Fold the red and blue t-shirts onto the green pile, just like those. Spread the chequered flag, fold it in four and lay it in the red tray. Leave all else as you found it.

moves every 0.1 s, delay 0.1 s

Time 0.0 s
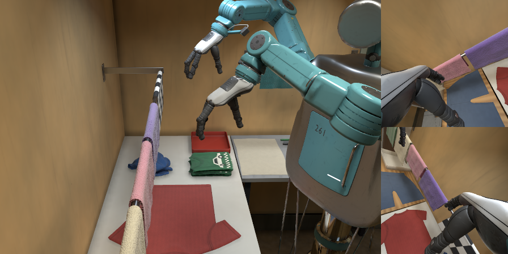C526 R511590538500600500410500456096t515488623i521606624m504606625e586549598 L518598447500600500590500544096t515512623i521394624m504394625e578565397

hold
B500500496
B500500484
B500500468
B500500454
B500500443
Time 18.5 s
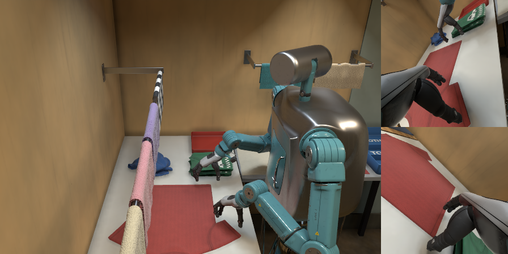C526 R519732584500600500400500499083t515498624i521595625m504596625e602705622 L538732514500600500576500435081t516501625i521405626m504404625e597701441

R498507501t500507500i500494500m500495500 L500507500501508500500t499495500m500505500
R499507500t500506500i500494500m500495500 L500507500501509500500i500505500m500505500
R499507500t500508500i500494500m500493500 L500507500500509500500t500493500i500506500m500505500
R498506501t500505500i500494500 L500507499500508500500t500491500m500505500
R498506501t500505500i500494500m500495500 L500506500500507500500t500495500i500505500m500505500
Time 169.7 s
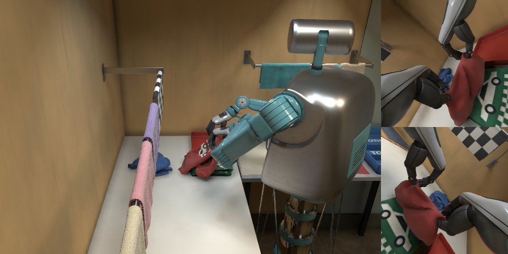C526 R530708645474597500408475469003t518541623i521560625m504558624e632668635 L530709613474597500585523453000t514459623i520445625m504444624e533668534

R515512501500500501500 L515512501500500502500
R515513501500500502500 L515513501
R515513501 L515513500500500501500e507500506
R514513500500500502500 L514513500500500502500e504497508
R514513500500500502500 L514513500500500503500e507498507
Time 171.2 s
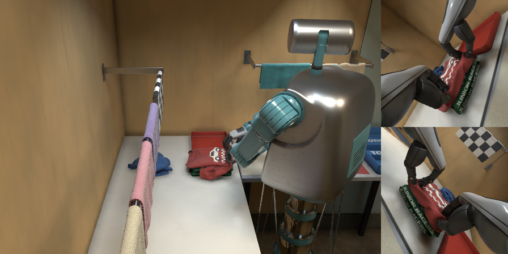C526 R551729646463593500412464469003t518541623i521560625m504558624e652675628 L551729614463593500582533453000t514459623i520445625m504444624e553672541

Rt499514495 Le500498503
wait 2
Ri499487496m500495498
Rt499514494
Lt502489496i500510496m500504498
R500501500t499513495 Lt502492497i501508497m500503499
Rt499511496i499489496m500497499 Lt502493498i501507498m500502499
Rt498503499i500494498m500500499 Lt501499500i500502499m500499500
R500501500t497494501i500500499m500503501 Lt500506501i500496500m500496501
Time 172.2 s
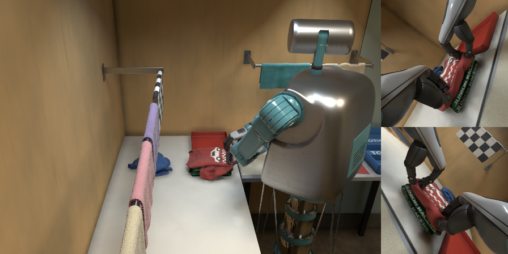C526 R551729646462593500412464469003t518540623i521560625m504558624e652676628 L551729614463593500582533452000t515459623i521445625m504444624e552671542

Rt497491501i500502500m500504501 Lt500508501i500494500m500495501
Rt498492501m500504501 Lt500508501i500494500
Rt499494500 Li500497500
R501500500t500494500i500505500m500505500 L501500499t500505500i500495500m500495500
R502499501t500494500i500508500m500506500 L502499499t500506500i500495500m500494500
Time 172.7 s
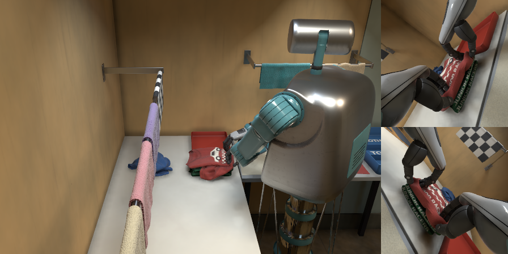C526 R551730646462593500412464469017t515531624i521562625m504562625e652676628 L551729614463593500582533452014t515468624i521438625m504439625e552671542

R503498501t500496500 L503498499
R504496501t500495500i501509500m500506500 L504496499t500506500i500494500m500494500
R504494501500500499500t500496500i500504500 L504494499500500499500
R503494501500500497500i500501500 L503494499500499498500
R502494501500500496500 L502494499500499497500t500502500
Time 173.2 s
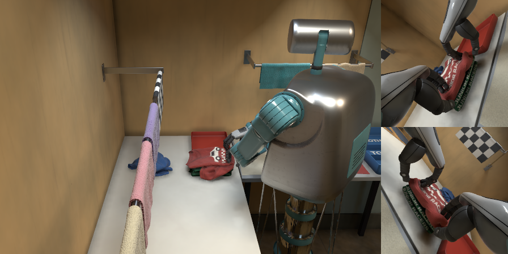C526 R553727646464593500411466469034t515523624i521572625m504571625e654675629 L553727613464593500582532453031t515476624i521430625m504430625e552672541

R501494501500500496500 L501494499500500496500m500499500
R501494500500500496500 L501494499500500496500
R501494500500500496500 L501494499500500496500
R501494500500500496500 L501494500500500497500
R500493500500500497500 L500494500500500497500
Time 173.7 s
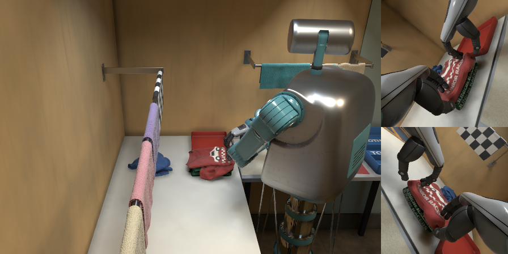C526 R554725646470595500409472469034t515523624i521571625m504571625e655673631 L554724612470595500584526453033t515477624i521430625m504429625e550672540

R500493500500500497500 L500494500500500496500
R500493500500500496500 L500493500500500496500
R498491500500500495500i500499500 L497491498499502496500
R494487500500501494500 L492487495499507494500
R490484499500501493500m500499500 L488484493499510493500
